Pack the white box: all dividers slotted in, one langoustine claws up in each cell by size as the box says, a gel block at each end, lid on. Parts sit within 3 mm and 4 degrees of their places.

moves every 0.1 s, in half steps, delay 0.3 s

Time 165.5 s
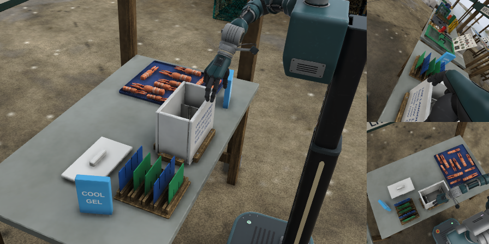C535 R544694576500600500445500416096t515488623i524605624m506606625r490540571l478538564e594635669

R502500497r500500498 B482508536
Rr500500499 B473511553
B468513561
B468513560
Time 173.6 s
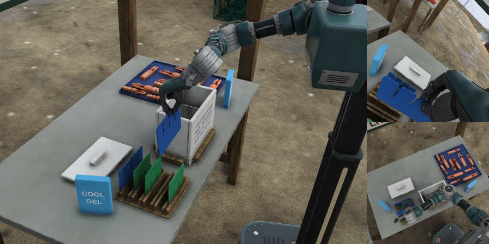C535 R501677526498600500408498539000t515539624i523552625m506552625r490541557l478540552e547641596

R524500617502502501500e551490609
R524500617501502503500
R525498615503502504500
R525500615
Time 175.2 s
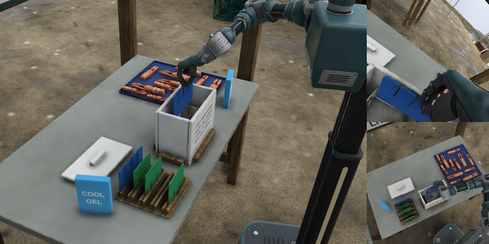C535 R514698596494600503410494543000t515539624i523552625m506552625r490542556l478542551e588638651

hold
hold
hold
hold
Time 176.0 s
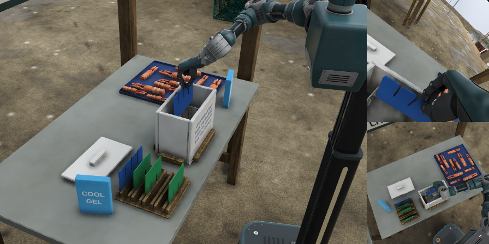C535 R514698596494600503410493543000t515539624i523552625m506552625r490542556l478542551e588639651

R499512497492492507500
R500522500492492507500
R500528500493494505500
R499536497496496503500
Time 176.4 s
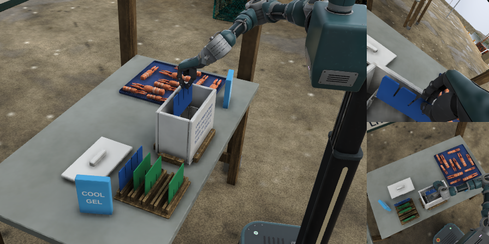C535 R514700595492600500409493541000t515539624i523552625m506552625r490542556l478542551e589639652

R499538497
R502546497
R504552497501500503500e499516493
R504558497
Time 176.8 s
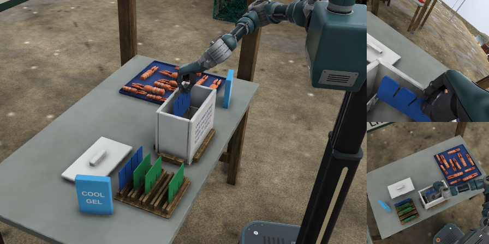C535 R513707596490599497408492538000t515539624i523552625m506552625r490542556l478542551e591641652

R501558498502500505500
R501558498502500505500
R502558497503502506500
R501554498502502505500
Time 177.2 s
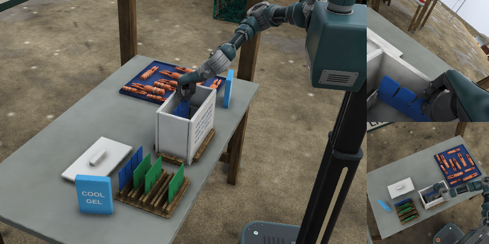C535 R513719595488599498408490538000t515539624i523552625m506552625r490542556l478542551e591646650

R502548497502500505500
R503536499
R503528499
hold
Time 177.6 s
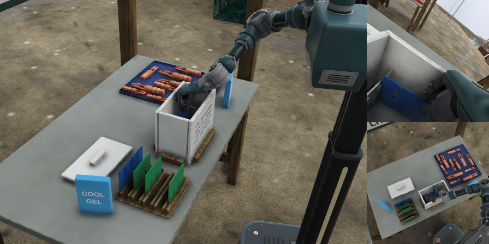C535 R513729595485599498409486538000t515539624i523552625m506552625r490542556l478542551e592652647

R501504498
hold
hold
Rt500495500i500499500m500499500l501500500
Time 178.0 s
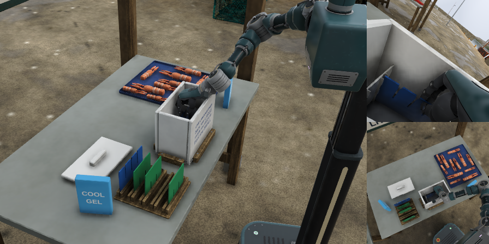C535 R513733596484599499409486538000t515539624i523552625m506552625r490542556l478542551e592654646

Rt501496499i500499500m500499500
Ri500499500m500500499
Rt501496499
Rt499492500i500500499m500501500
Rt498494501m500500501
hold
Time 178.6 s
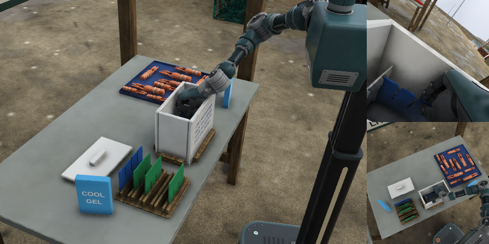C535 R513733596484599499409486538002t516534623i524552625m506552624r490542556l478542551e592654646

hold
hold
R502486497t501502501i500511501m501511500r500498510l501497508e495488504
R505468496
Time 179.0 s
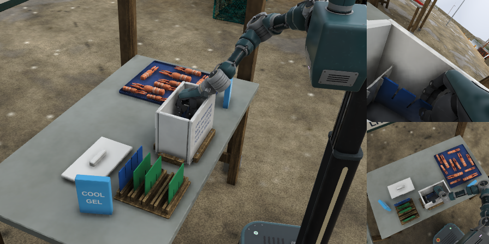C535 R513733596484599499409486538009t514528624i524552624m506552625r490542556l478542551e592654646

R510438494m501511500
R516414493t500501500m500508500l500500503
R515394494m500507501
R510388490e501452523
R496390479501500498500m500499500e482456511
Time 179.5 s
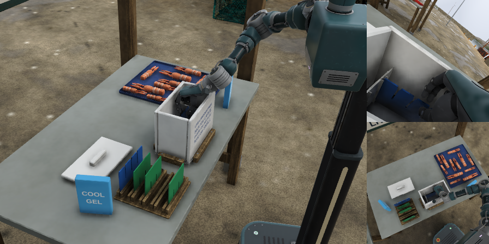C535 R515722595484599499409485538018t515530624i524563625m507563625r490540566l479539559e593649649

R479402461500500496500m500497500e460470494
R456434432e431496464
R438468410500500496500e411516439
R429492398501500494500e402522420
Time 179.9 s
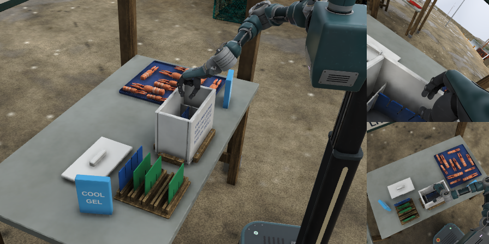C535 R515703593484599499409486538019t515530624i524563625m506566625r490540566l479539560e590642651

R427498397501500494500e406518411
R430502396501500494500e415516407
R431506397500500496500e424514403
R432516400500500496500e432512396
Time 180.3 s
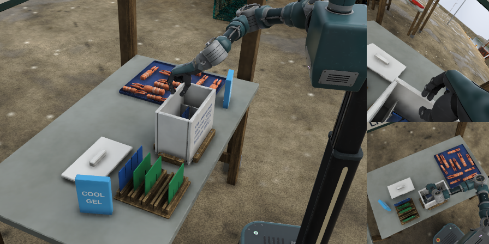C535 R502697575488599499408490538018t515530624i524563625m506564625r490540566l479539560e571645636

R431526402500500496500e443512393
R435540407499500493500e453514391
R438552410e462516387
R443564418500500496500
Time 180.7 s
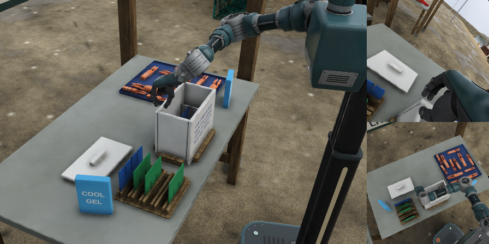C535 R486700553493600500408494538018t515530624i524563625m506564625r490540566l479539560e556647615

R448572425500500496500
R456578434500500496500
R462576445499500497500
R474560460
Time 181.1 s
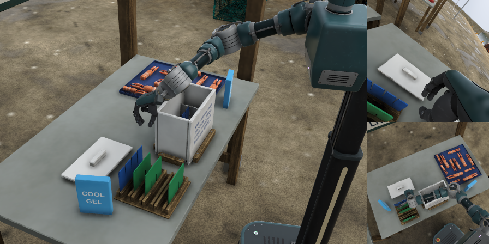C535 R474712536498600500408498538018t515530624i524563625m506564625r490540566l479539560e550651592

R485538478500500500500
R495518493
R500508500
hold
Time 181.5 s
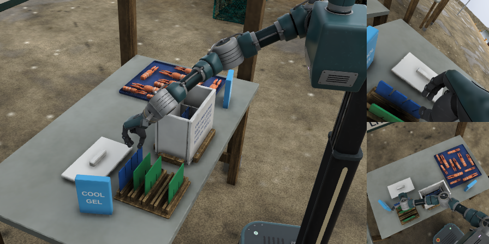C535 R468723527500600500408500538018t515530624i524563625m506564625r490540566l479539560e551653574

hold
hold
hold
hold
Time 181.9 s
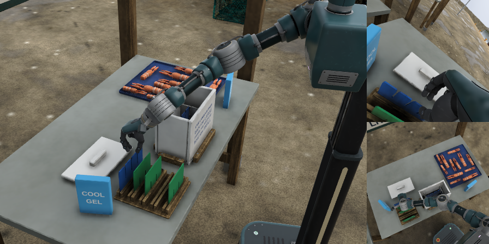C535 R468725527500600500408500538018t515530624i524563625m506564625r490540566l479539560e551653573

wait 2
R503508502
R503518504
R503530504500502500500
R503534504
R503534502
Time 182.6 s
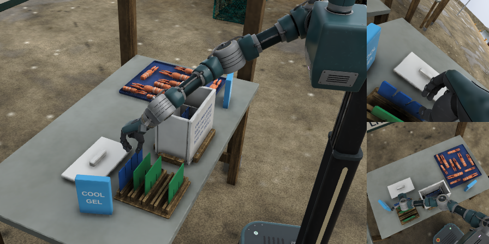C535 R468728528500600500408500538018t515530624i524563625m506564625r490540566l479539560e551654572

R503526502
R502512501
hold
hold
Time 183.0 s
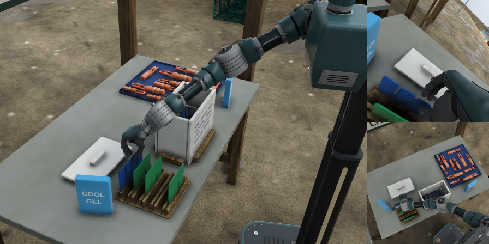C535 R468734528500600500408500539018t515530624i524563625m506564625r490540566l479539560e553656568

hold
Rt500505500i500495500m500495500
hold
Rt500505500i500495500m500495500
Rt500504500i500494500m500495500
Rt500504500i500495500m500495500
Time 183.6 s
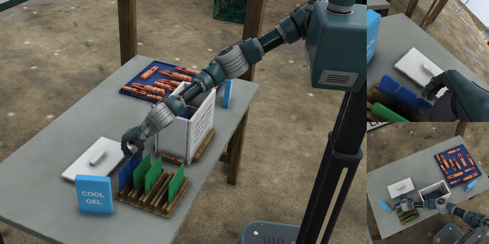C535 R468734528500600500408500539013t515532624i524561626m506561626r490540566l479539560e553656568

Rt500504500i500494500m500494500
Rt500504500m500495500
Rt500502499i499498499m500499499
Rt501508497i499496498m499498498r500500498l500500498
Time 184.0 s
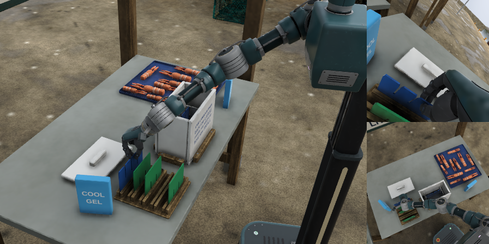C535 R468734528500600500408500539002t515537624i524554626m506555626r490540566l479539560e553656568

Rt501514495i498494497m499495497r500500497
R504490497t502514495m499494497l501500497
R504476497t502514495i498493497m500494497r500500497
R503448499m500494497r500500497l501501497e484480528
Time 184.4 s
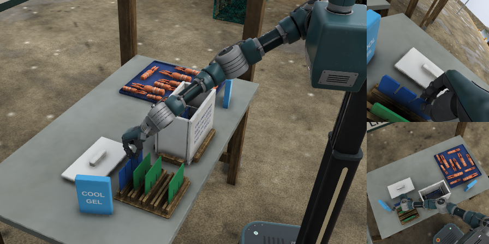C535 R468734528500600500408500539000t515538624i524553626m506553625r490540565l479539559e553656568

R502418501r500500497e478468543
R502392501r500500497l500500498
R502380501t501513495r500501497l500500498
R503374499e474442538
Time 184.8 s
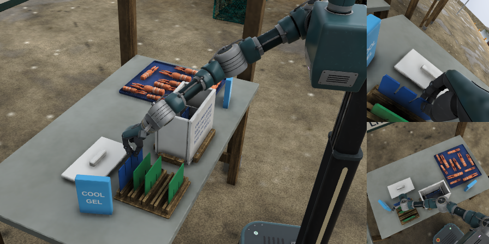C535 R468727528500600500408500539000t515539624i524553625m506553625r490540561l479540555e551653574

R503374499r500501498l500501498e470428529
R508376502e476430530
R513378510e484442532
R530392528r500501499l500501499e493456553
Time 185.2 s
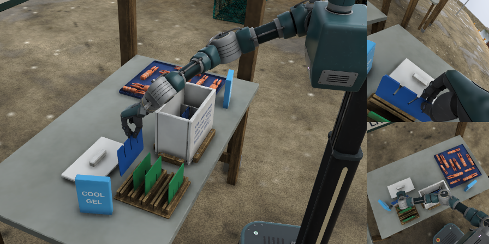C535 R468704528499600500408500539000t515539624i524552625m506553625r490541558l479540553e546642583

R549414552502500501500e504470578
R566444574e516486598
R578472587502502501500r500501499e529500608
R582492591501502503500e538506608
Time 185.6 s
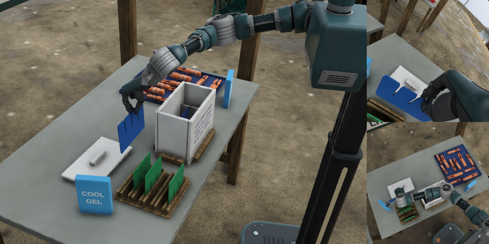C535 R471681532499600500408500539000t515539624i524552625m506553625r490541557l478541551e544633594

R584500591503502504500
R584502591
R585502589502502501500
R583502590502502501500e568502595
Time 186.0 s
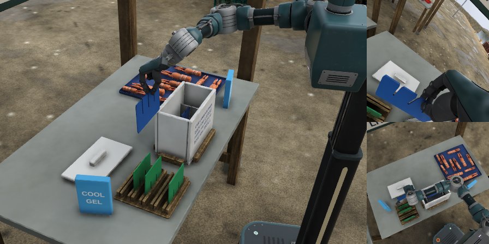C535 R486675549497600501409497540000t515539624i524552625m506553625r490542556l478542551e551633616

R583504590502502501500e575494592
R583504590502502501500e583490590
R584502588502502501500e590490585
R579518583502502501500e597498577
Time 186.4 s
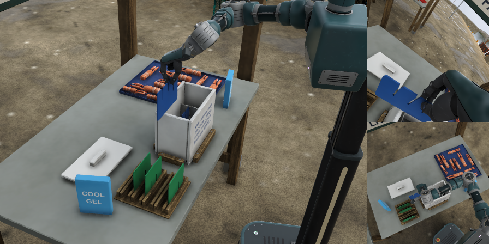C535 R503676568495600502409495541000t515539624i524552625m506553625r490542556l478542551e565633635

R569544573502502501500e597514561
R550574553502500501500e581524540
R527594526e550532517
R508590507e522530501
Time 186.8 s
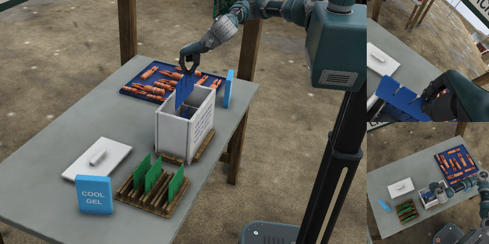C535 R519678586494600502410494542000t515539624i524552625m506553625r490542556l478542551e584633650

R501566498
R501538498
hold
hold
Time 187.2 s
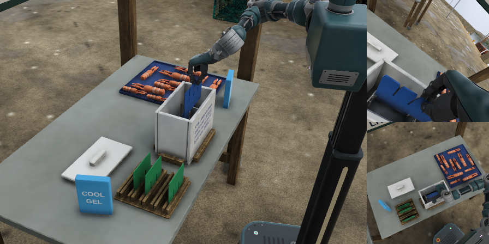C535 R524695591494600503409493542000t515539624i524552625m506553625r490542556l478542551e590639652

hold
hold
hold
hold
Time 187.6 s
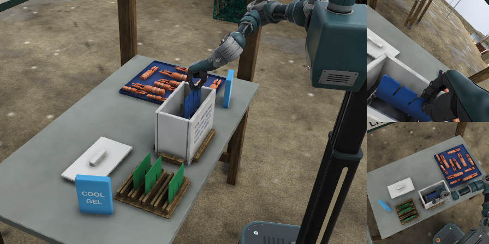C535 R524699591494600503409493542000t515539624i524552625m506553625r490542556l478542551e590640652

R502498497
R500498496
hold
hold
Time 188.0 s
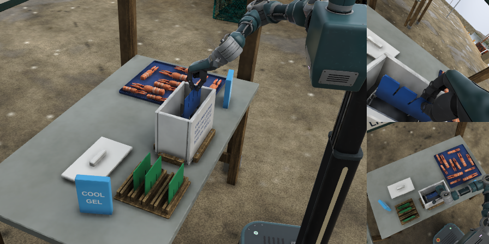C535 R524698591494600503410493542000t515539624i524552625m506553625r490542556l478542551e590640652

hold
R501510498497500501500
R500520500496498503500
R500530500
R499534497
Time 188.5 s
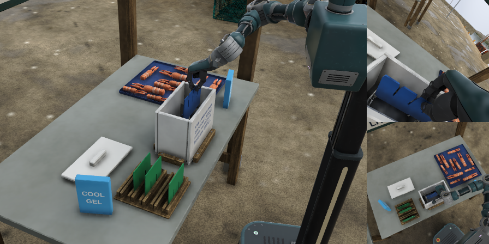C535 R523698591494600503409493542000t515539624i524552625m506553625r490542556l478542551e590640652

R500538496498500499500
R499540497
R501546498
R501552498499500497500e498514495
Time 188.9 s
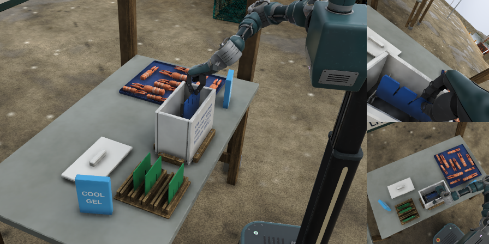C535 R523706591493600501409493541000t515539624i524552625m506553625r490542556l478542551e591643651

R501556498497500494500e495512493
R498554499494500490500
R498556499493500487500
R498554499494500485500
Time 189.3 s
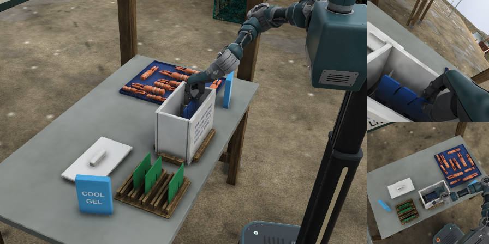C535 R523715591495600500409495541000t515539624i524552625m506553625r490542556l478542551e591646650

R501550498495500488500
R501544498496500491500
R501536498
R501526498
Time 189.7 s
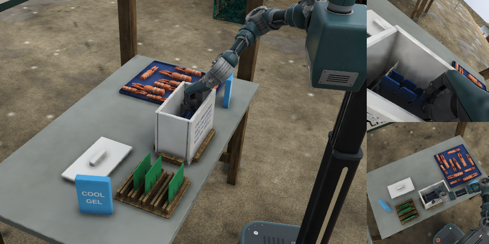C535 R523727591505600495409506541000t515539624i524552625m506553625r490542556l478542551e590650647

R501514498
hold
hold
hold
